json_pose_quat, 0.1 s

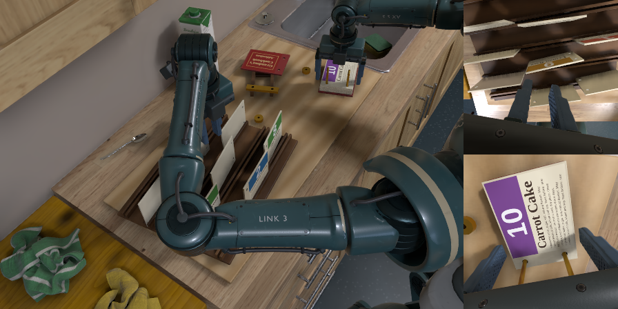R 593 -63 46, 0 0 -100, -67 -74 0, 101. L 430 380 205, 1 0 -100, 26 -97 0, 24. Base. Camera -187 559 878, 61 -22 -76, -43 -90 -8
{"right": {"position": [0.593, -0.063, 0.046], "rotation": [0.002, 0.933, -0.359, -0.002], "gripper": 0.101}, "left": {"position": [0.430, 0.380, 0.205], "rotation": [0.000, 0.992, 0.130, 0.004], "gripper": 0.024}, "base": [0.000, 0.000, 0.000]}

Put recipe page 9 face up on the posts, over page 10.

{"right": {"position": [0.593, -0.063, 0.047], "rotation": [0.001, 0.933, -0.359, -0.001]}, "left": {"position": [0.430, 0.379, 0.197], "rotation": [0.000, 0.990, 0.138, 0.004]}}
